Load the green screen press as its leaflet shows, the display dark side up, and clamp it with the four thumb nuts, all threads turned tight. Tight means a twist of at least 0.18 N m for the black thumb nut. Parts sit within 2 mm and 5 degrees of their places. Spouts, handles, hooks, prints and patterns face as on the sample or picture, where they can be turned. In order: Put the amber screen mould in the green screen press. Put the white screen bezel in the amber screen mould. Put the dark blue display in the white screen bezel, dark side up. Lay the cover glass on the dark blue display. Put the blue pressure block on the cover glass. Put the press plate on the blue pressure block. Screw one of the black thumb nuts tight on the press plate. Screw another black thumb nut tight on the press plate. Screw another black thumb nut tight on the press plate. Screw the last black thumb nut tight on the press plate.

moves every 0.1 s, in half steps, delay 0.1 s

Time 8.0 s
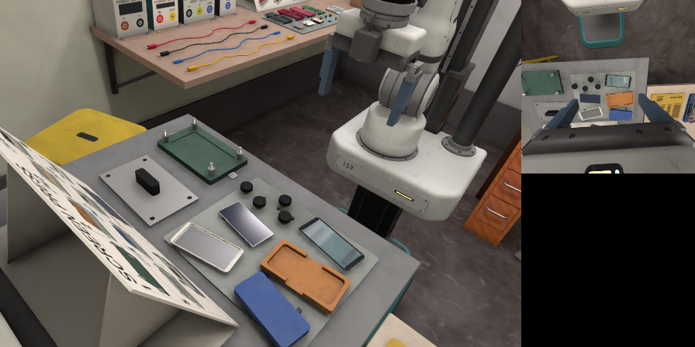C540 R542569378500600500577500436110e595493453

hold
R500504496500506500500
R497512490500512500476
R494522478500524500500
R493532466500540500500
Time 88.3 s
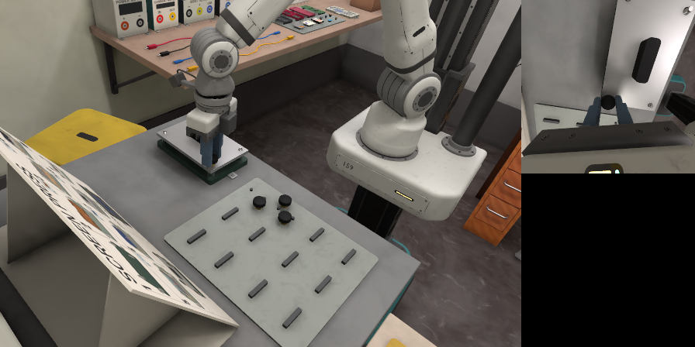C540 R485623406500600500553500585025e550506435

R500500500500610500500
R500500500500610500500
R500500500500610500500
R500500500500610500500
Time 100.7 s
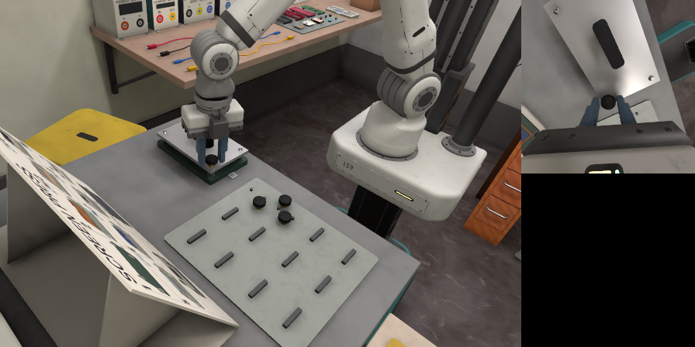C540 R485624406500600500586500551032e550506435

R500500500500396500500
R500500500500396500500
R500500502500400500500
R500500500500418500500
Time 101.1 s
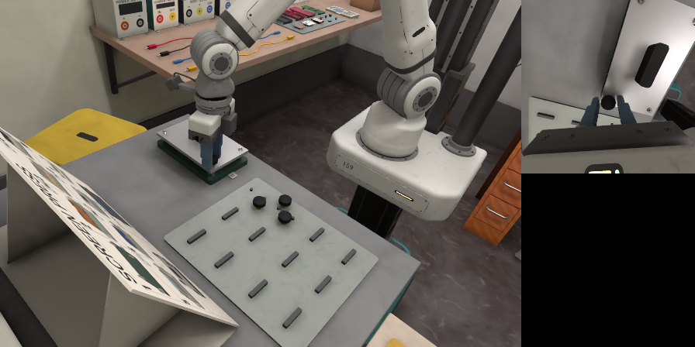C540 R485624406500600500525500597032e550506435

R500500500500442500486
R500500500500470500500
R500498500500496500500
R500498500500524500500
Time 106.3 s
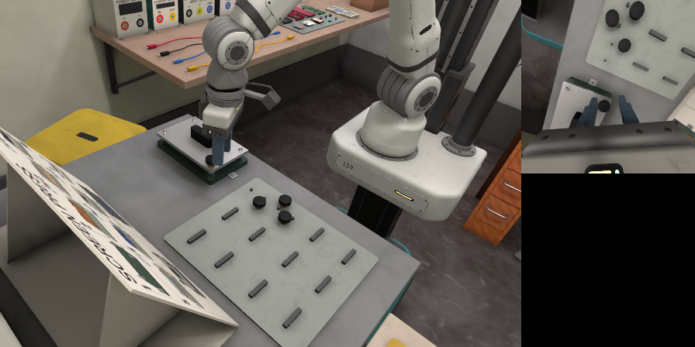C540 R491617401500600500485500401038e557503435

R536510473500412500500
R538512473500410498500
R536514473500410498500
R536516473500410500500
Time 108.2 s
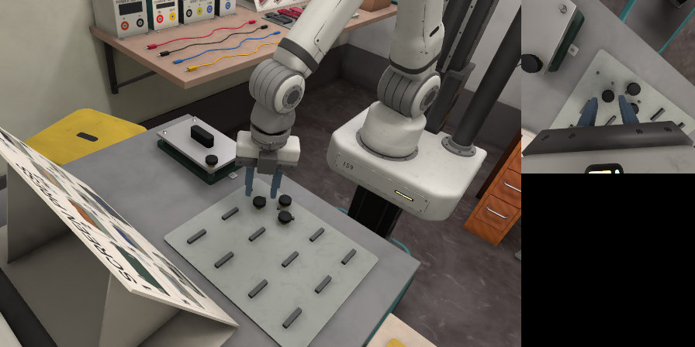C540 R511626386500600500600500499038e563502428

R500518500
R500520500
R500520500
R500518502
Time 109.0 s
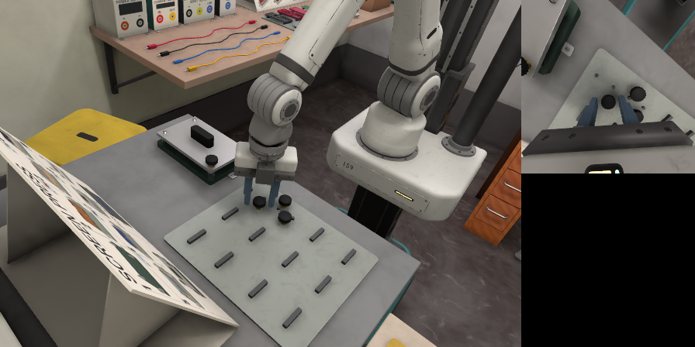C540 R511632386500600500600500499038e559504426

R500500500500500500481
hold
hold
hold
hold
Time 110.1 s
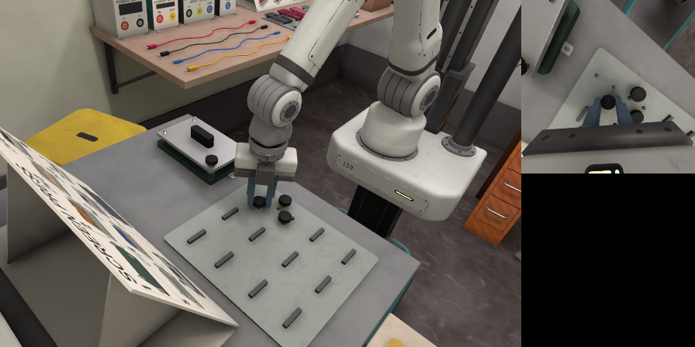C540 R511632386500600500600500499025e559504426

R498478502500498500500
R495474508500494500500
R490472519500488500500
R479470532500480500500
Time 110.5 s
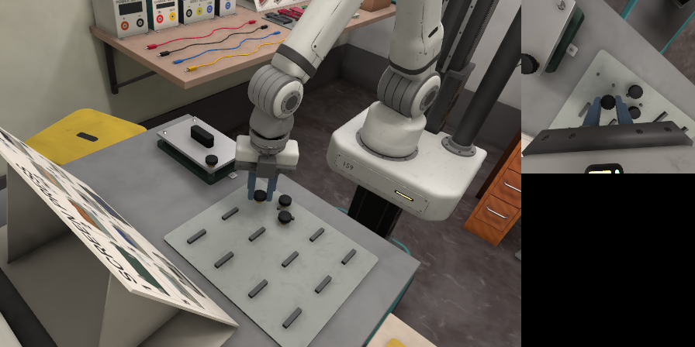C540 R511628387500600500600500501025e562503428

R470468547500472500500
R459468562500462500500
R452468574500452500500
R447470583500448500500
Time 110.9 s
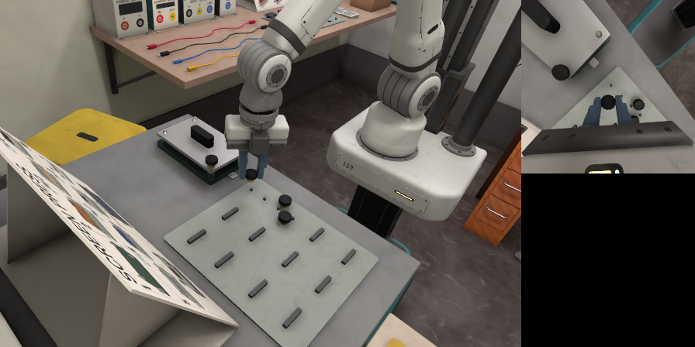C540 R504621396500600500598500522025e563501434

R445474587502446500500
R443478587502444500500
R443482587502442502500
R443488589500442502500
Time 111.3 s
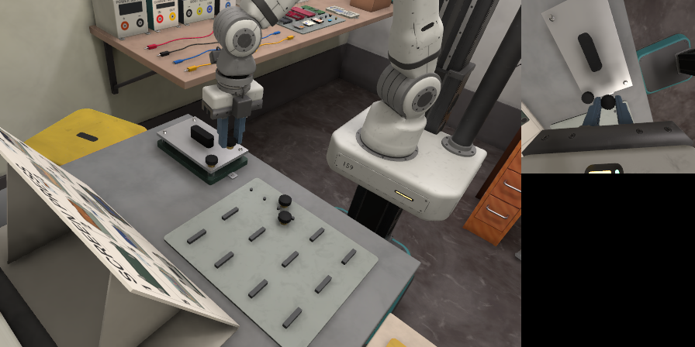C540 R492615415501600499581500559025e561500442

R443492587500442500500
R445498585502444500500
R449504581502448502500
R456512568500456502500
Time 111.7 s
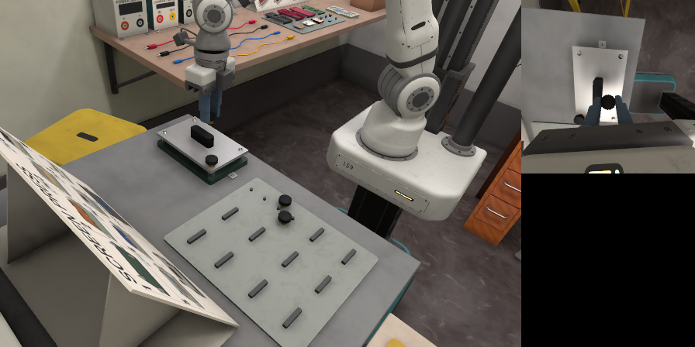C540 R479613434501600499549500587025e555502448

R463516555500464500500
R473518540502472500500
R482518530502480500500
R489516517500488500500
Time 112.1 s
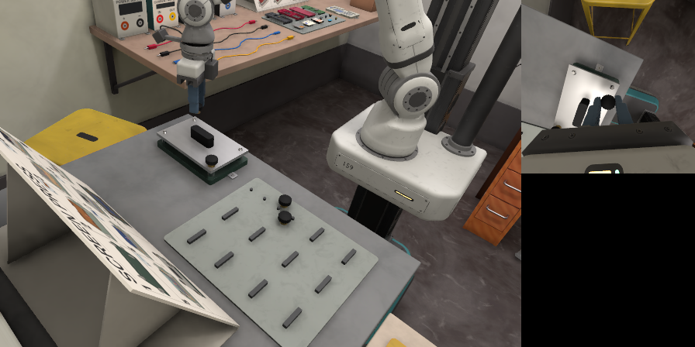C540 R471617446501600500522500597025e547505452

R495516508
R498510502500498502500
R500504500
hold
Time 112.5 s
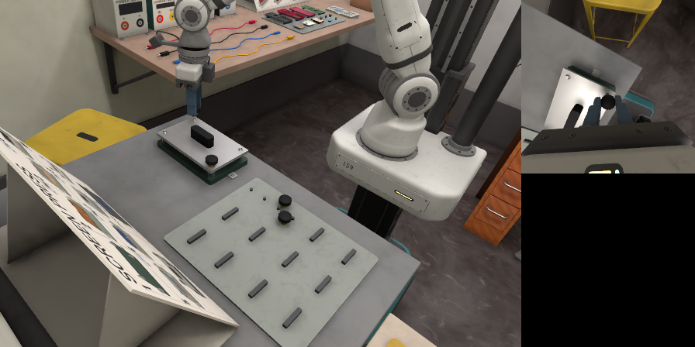C540 R470620449500600500517500599025e545507453

R500500500
hold
R500500500
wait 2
R500502500
R500506500
R502510500
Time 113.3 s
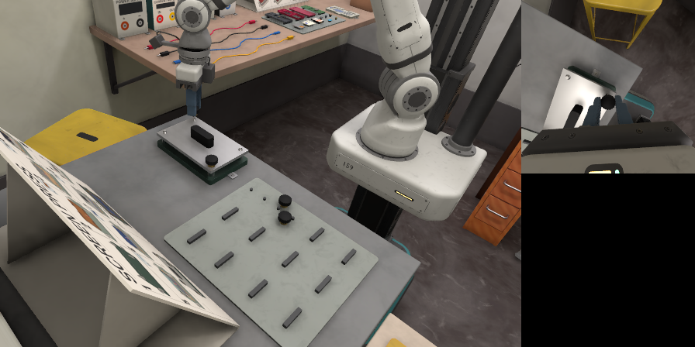C540 R469620449500600500517500599025e545507453

R502510500
R500508500
R498506500500504500500
R500504500500522500500
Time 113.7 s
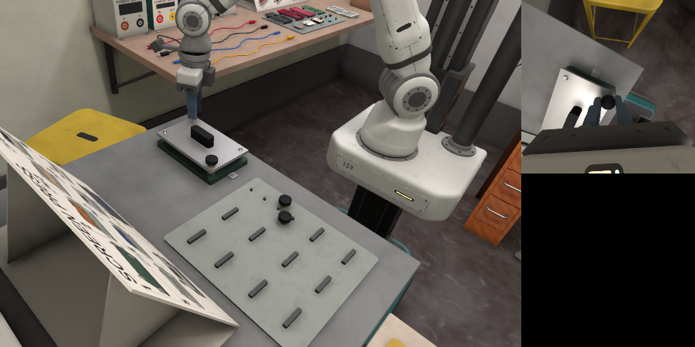C540 R470622449500600500517500599025e544507453

R500500500500544500500
R500500500500570500500
R500500500500592500500
R500500500500602500500
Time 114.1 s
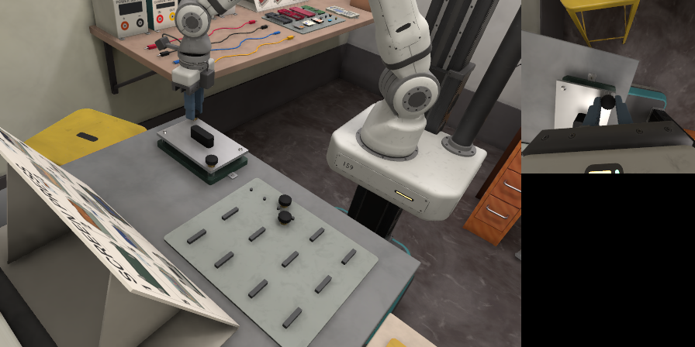C540 R470623449500600500547500588025e543508453

R500500500500602500500
R500500500500602500500
R500500500500604500500
R500500500500604500500
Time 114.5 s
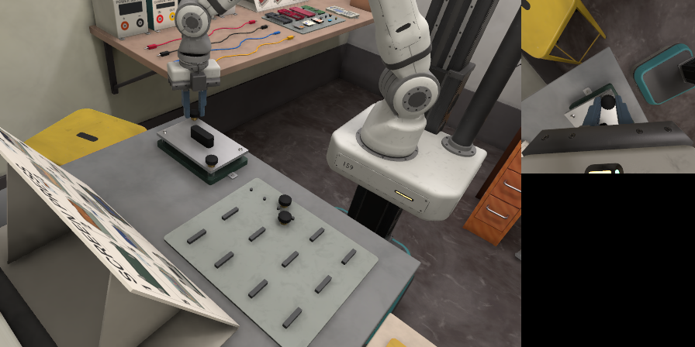C540 R470623449500600500595500531025e543508453

R500500500500602500500
R500500500500602500500
R500500500500602500500
R500500500500604500500
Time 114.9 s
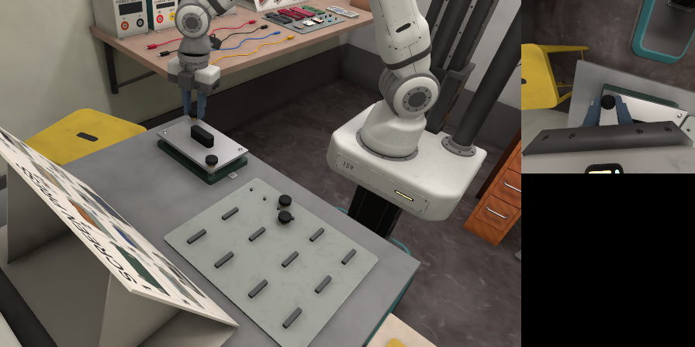C540 R470623449500600500589500455025e543508453

R500500500498604500500
R500500500498602500500
R500500500500602500500
R500500500500604500500
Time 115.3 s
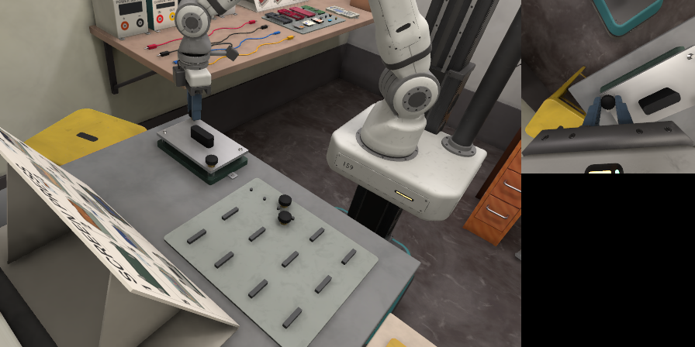C540 R470623449500600500532500405025e543508453

R500500500498604500500
R500500500500602500500
R500500500500602500500
R500500500498604500500
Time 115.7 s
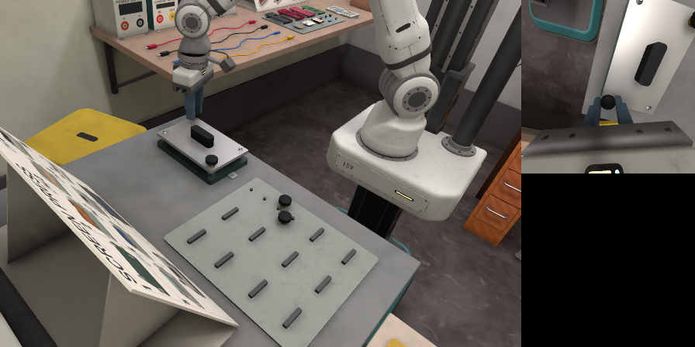C540 R470623449500600500456500410025e543508453

R500500500500604500500
R500500500500602500500
R500500500500602500500
R500500500500604500500
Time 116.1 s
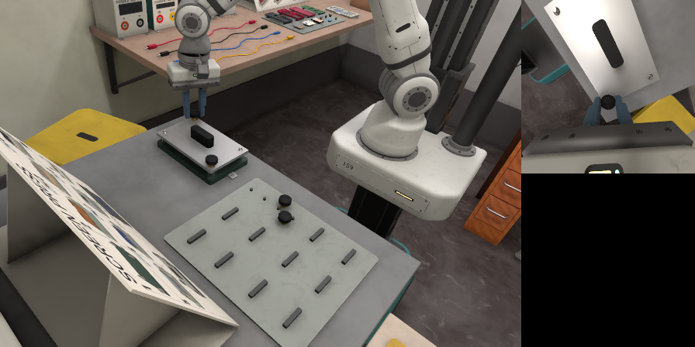C540 R470623449500600500406500467025e543508453

R500500500500604500500
R500500500500602500500
R500500500500602500500
R500500500500602500500
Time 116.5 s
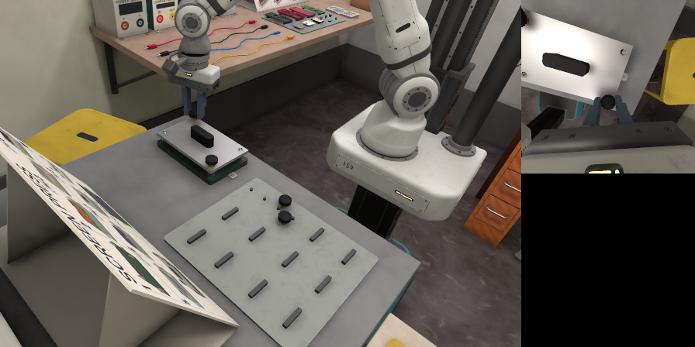C540 R470623449500600500410500543025e543508453

R500500500500600500500
R500500500500582500500
R500500500500558500500
R500500500500532500500
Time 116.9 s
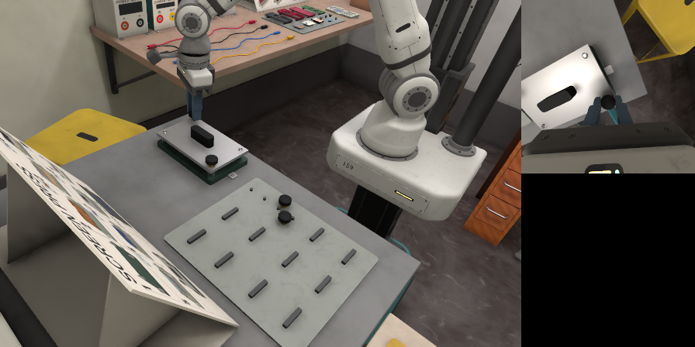C540 R470623449500600500459500591025e543508453

hold
hold
R500500500500502500510
R500500500500500500507
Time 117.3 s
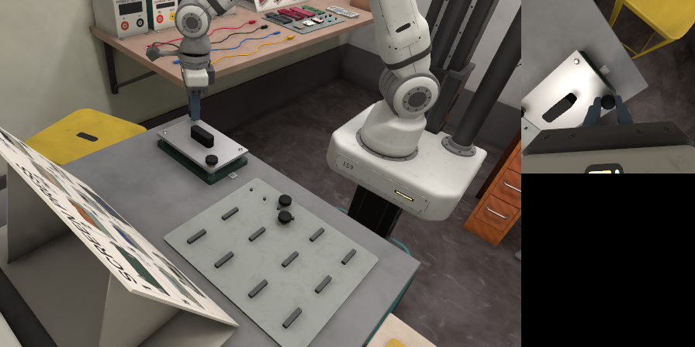C540 R470623449500600500473500596025e543508453

R500500500500480500500
R500500500500456500500
R500500500500428500500
R500500500500408500500
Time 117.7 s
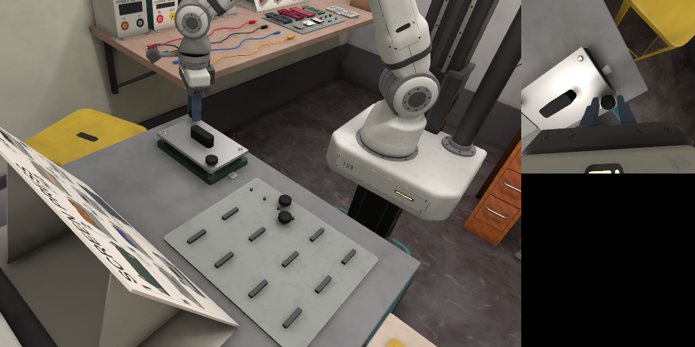C540 R470623449500600500459500591032e543508453

R500500500500400500500
R500500500500396500500
R500500500500396500500
R500500500500398500500
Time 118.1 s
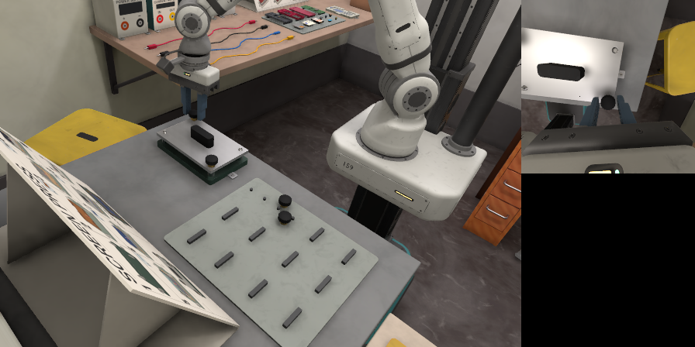C540 R470623449500600500408500540032e543508453

R500500500500398500500
R500500502500396500500
R500500502500396500500
R500498500500396500500
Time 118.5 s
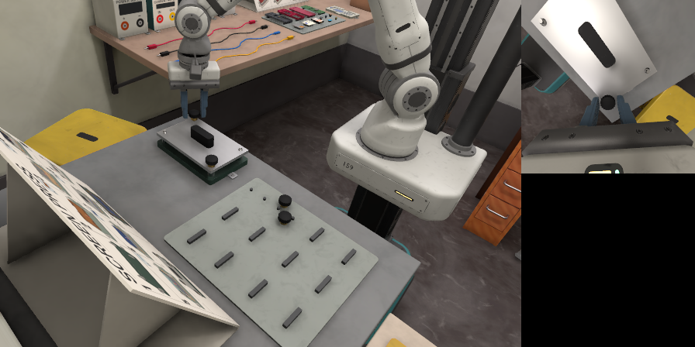C540 R469623449500600500407500464032e543508453

R500498500500396500500
R500500500500398500500
R500500500500398500500
R502500500500396500500
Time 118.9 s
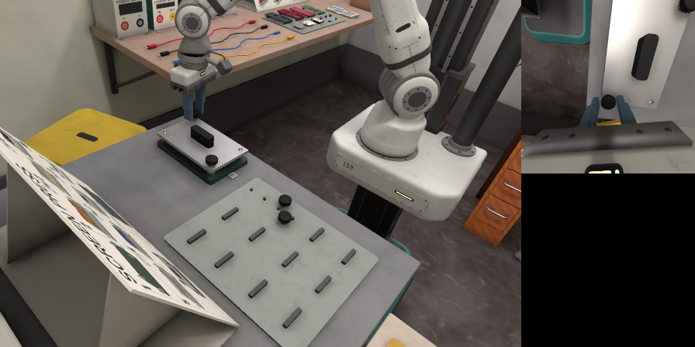C540 R469623449500600500459500409032e543508453

R502500500500396500500
R500500500500396500500
R498500500500398500500
R500500500500398500500
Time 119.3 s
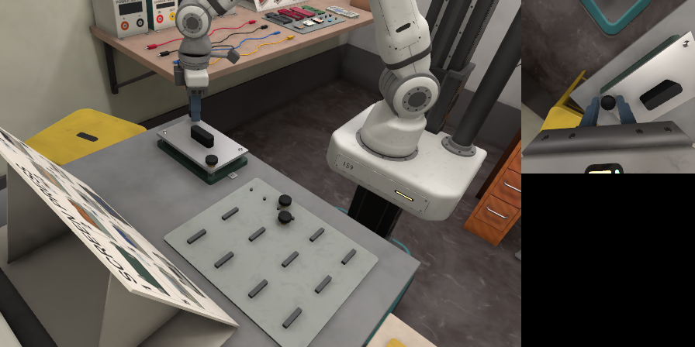C540 R470623449500600499536499407032e543508453

R500500500500396500500
R500498500500396500500
R500498500500396500500
R500500500500396502500
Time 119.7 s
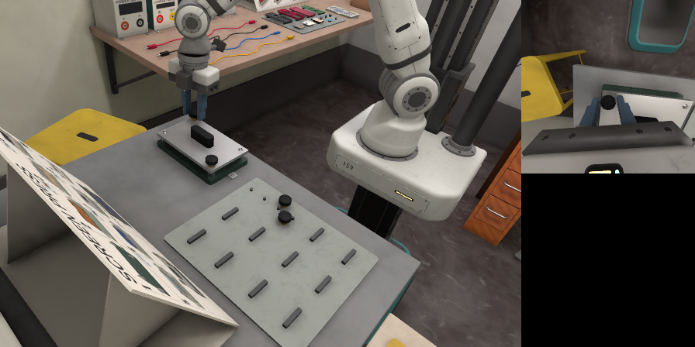C540 R470623449500600499591499459032e543508453

R500500500500398502500
R502500500500398500500
R500500500500396500500
R500500500500396500500
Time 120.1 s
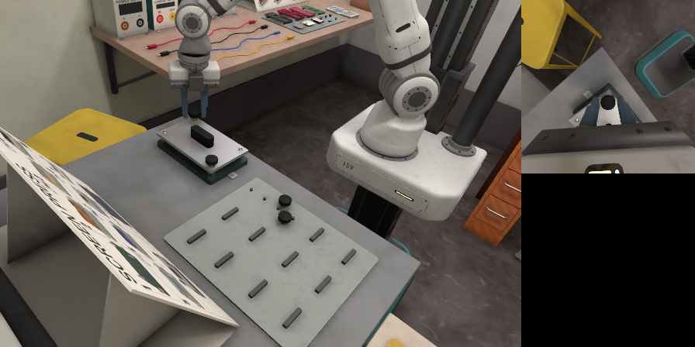C540 R470623449500600499594500535032e543508453

R500500500500398500500
R500500500500400500500
R500500500500418500500
R500498500500442500486
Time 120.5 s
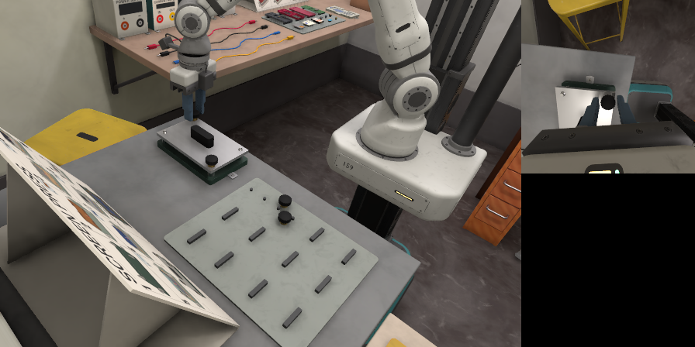C540 R470623449500600500543500590032e543508453

R500498500500470500500
R500500500500498500500
R500500500500526500500
R500500500500548500500
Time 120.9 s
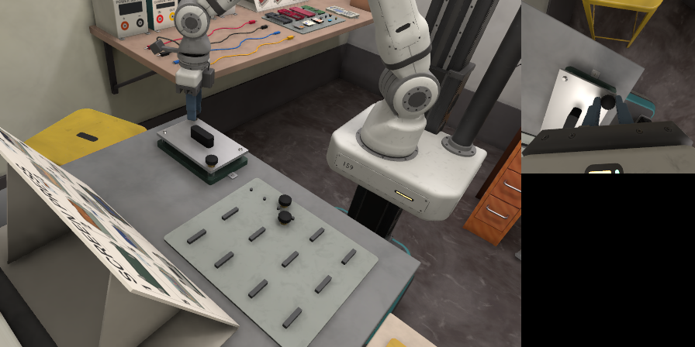C540 R470623449501600500519500598026e543508453

R500500500500576500500
R500500500500600500500
R500500500500608500500
R500500500500610500500
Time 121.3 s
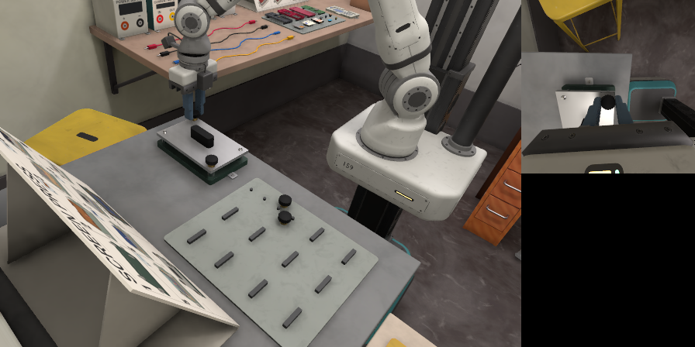C540 R470623449501600499567500574025e543508453

R500500500500610500500
R500500500500610500500
R500500500500610500500
R500500500500610500500
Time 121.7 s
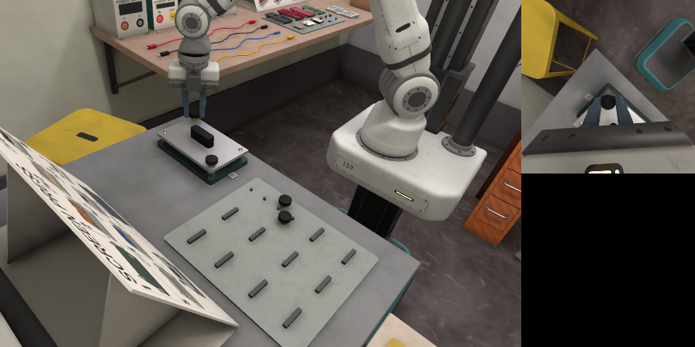C540 R470623449500600499600500501025e543508453

R500500500500610500500
R500500500500610500500
R500500500500610500500
R500500500500610500500
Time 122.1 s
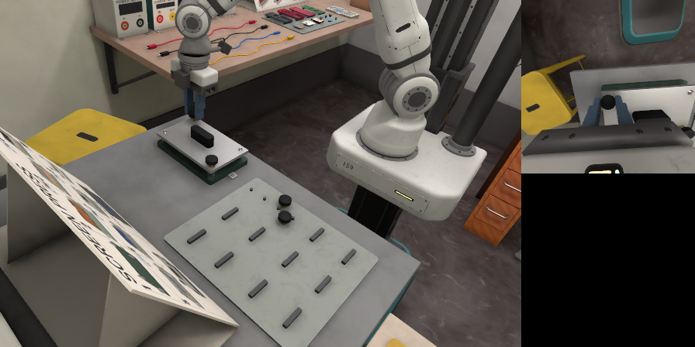C540 R470623449500600499568500427025e543508453

R500500500500610500500
R500500500500610500500
R500500500500610500500
R500500500500610500500
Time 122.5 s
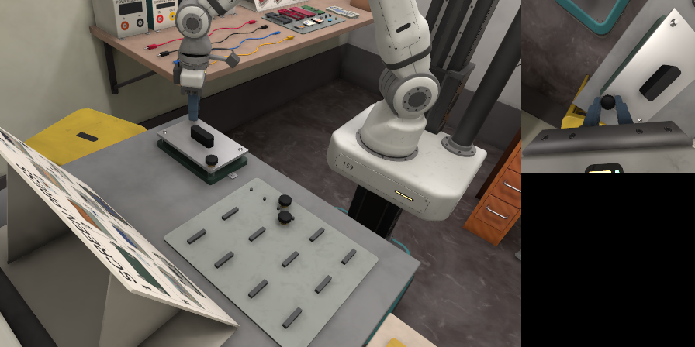C540 R470623449500600500492500400025e543508453

R500500500500610500500
R500500500500612500500
R500500500500612500500
R500500500500610500500
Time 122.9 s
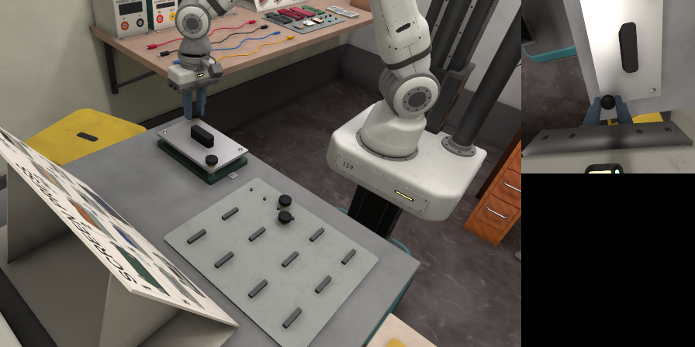C540 R470623449500600500420500439025e543508453

R500500500498610500500
R500500500498610500500
R500500500500610500500
R500502500500610500500
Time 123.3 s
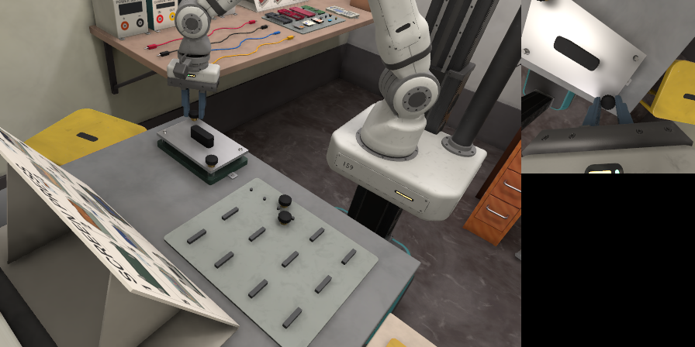C540 R470623449500600500402500518025e543508453

R500502500500610500500
R500502500500606500500
R500500500500588500500
R500500500500562500500
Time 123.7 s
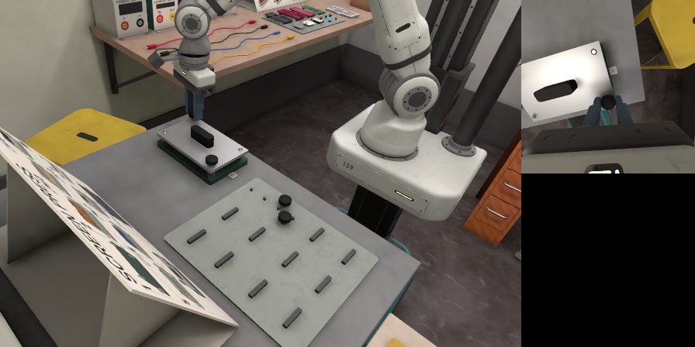C540 R470623449500600500446500584025e543508453

R500500500500534500500
hold
hold
R500500500500502500510
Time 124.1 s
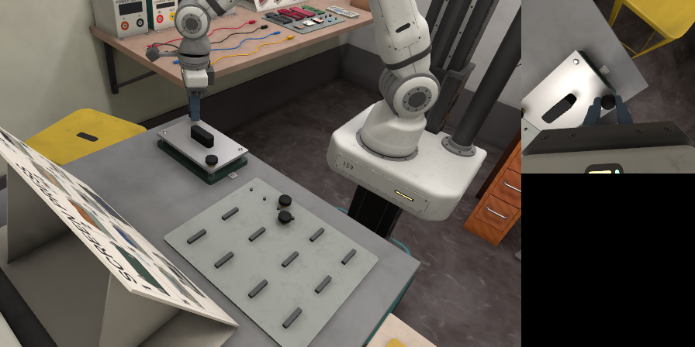C540 R470623449500600500473500596025e543508453

R500500500500500500507
R500500500500480500500
R500500500500456500500
R500500500500428500500
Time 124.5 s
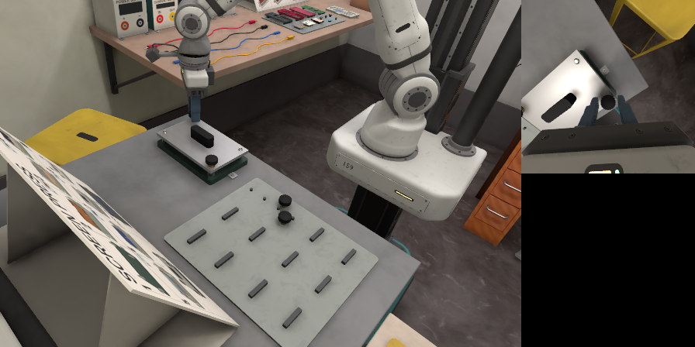C540 R470623449500600500468500595035e543508453

R500500500500406500500
R500500500500398500500
R500500500500398500500
R500500500500398500500
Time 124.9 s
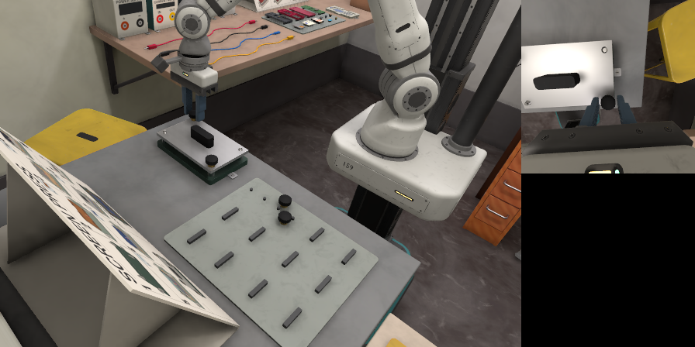C540 R470623449500600500418500557032e543508453

R500500500500396500500
R500500502500396500500
R500498502500396500500
R500498500500396500500
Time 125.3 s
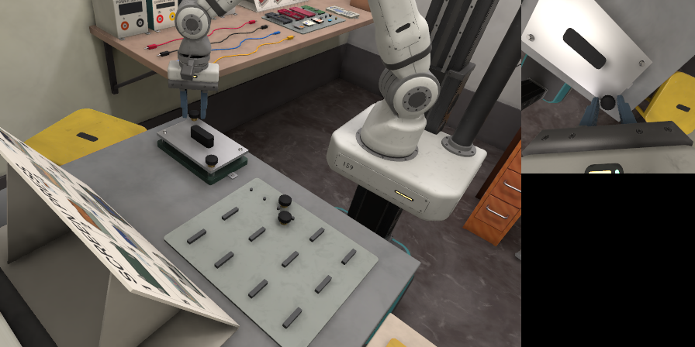C540 R470624449500600500402500483032e543508453

R500500500500396500500
R500500500500398498500
R500500500500398498500
R500500500500396500500
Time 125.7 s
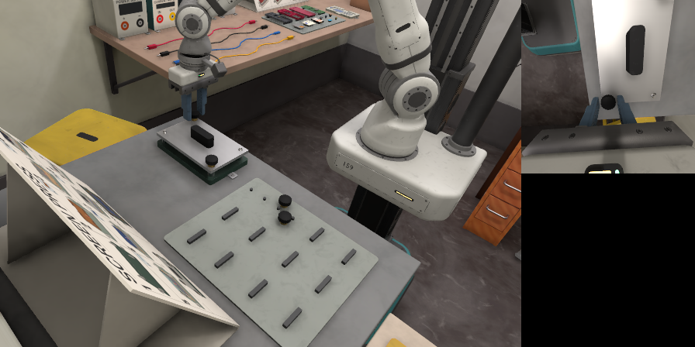C540 R470623449500600500442500418032e543508453

R502500500500396500500
R502500500500396500500
R500500500500396500500
R500500500500396500500
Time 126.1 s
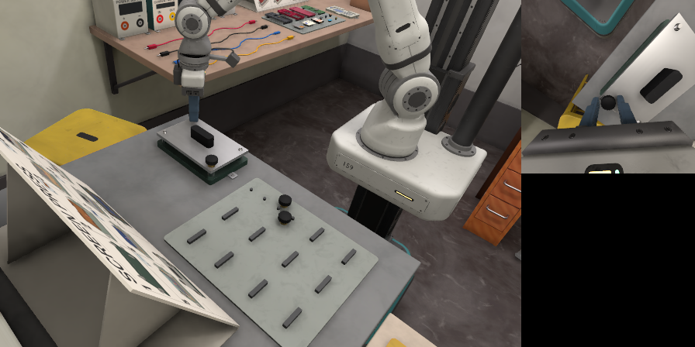C540 R470624449500600500517500401032e543508453

R500500500500398500500
R500500500500398500500
R500498500500396500500
R500498500500396500500
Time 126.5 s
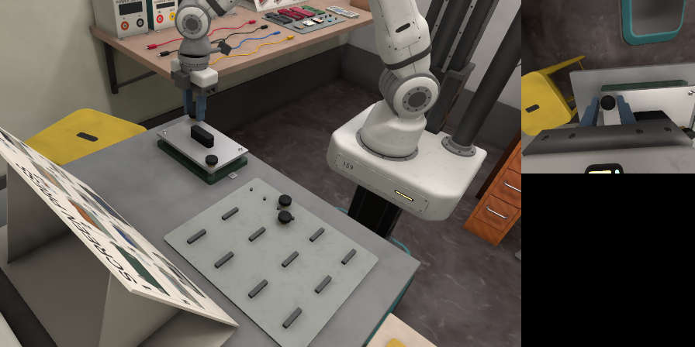C540 R470624449500600500581500442032e543508453

R500500500500396500500
R500500500500396500500
R500500500500396500500
R500500500500398500500
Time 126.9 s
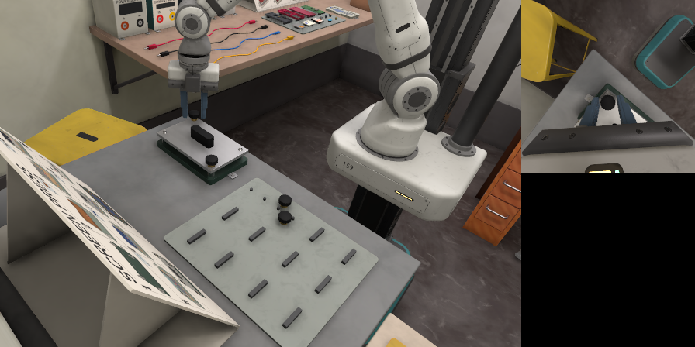C540 R470623449500600500599500517032e543508453

R500500500500398500500
R500500500500396500500
R500498500500400500500
R500500500500418500500
